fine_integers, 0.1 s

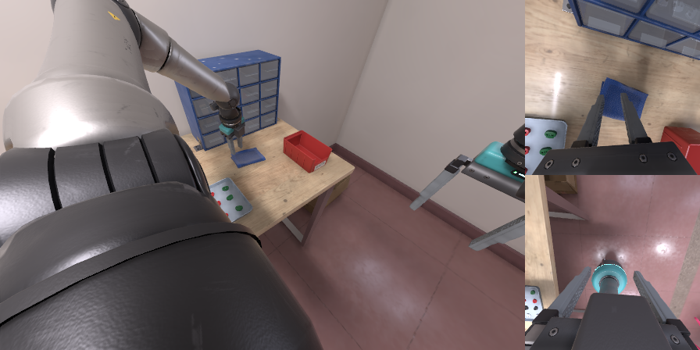R 401 5 989, 0 0 -100, 0 -100 0, 80. L 290 568 841, 13 21 -97, 94 27 19, 30. Camera 56 65 1262, 40 56 -72, 82 -58 0
40092,493,98865,31415,1,-4,8000,28959,56839,84102,-18425,-24914,-3848,3024

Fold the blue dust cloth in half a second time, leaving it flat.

40093,481,98863,31418,0,2,8000,28195,56219,83158,-21295,-22254,-4363,3024
